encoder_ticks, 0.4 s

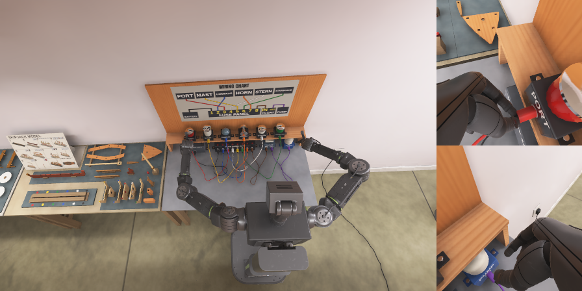R joints 104 52 -122 99 59 -55 148, 611 -270 182, 43 47 -77, 34 -88 -34, 12, tips 12 22 105, 13 57 105, 6 37 62, -8 33 55, -18 33 50. L joints 53 53 -41 67 50 -70 114, 644 471 159, 57 -41 -71, 1 -87 50, 0, tips 11 -33 104, 14 -47 106, 6 -37 58, -8 -34 51, -18 -33 46. Torso joints 753. Base. Camera -172 198 1538, 50 5 -87, -2 -100 -6
3232,2640,662,3176,2720,1423,3728,12,12,22,105,13,57,105,6,37,62,-8,33,55,-18,33,50,2647,2649,1578,2806,2615,1251,3350,0,11,-33,104,14,-47,106,6,-37,58,-8,-34,51,-18,-33,46,753,0,0,2048

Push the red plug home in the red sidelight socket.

3235,2645,662,3185,2716,1421,3732,12,12,22,105,13,56,105,6,37,62,-8,33,55,-18,33,50,2630,2685,1593,2851,2633,1244,3355,14,12,-22,104,12,-59,105,6,-37,63,-8,-34,55,-17,-32,50,753,0,0,2047
